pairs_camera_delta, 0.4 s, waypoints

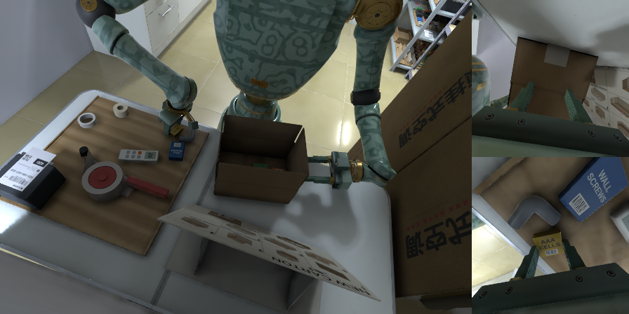R -227 -109 885, -33 40 85, -55 65 -52, 47. L 226 37 776, -99 -4 14, -11 82 -56, 60. Base. Camera 723, 12 -56 -82

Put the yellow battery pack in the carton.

R: position x=+8 y=-23 z=-39 rotation rx=+0.0 ry=-0.3 rz=-0.5 grip=-2 | L: position x=+0 y=+0 z=+0 | base forward=+0 left=+0 turn_left=+0.0
